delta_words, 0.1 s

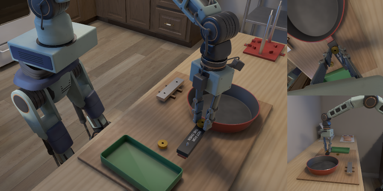R 177 542 613, 0 100 0, 62 0 -79, 27. Camera 642, 1 60 80, 100 -1 0

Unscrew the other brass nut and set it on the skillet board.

R away 1 ccw 30 close 8
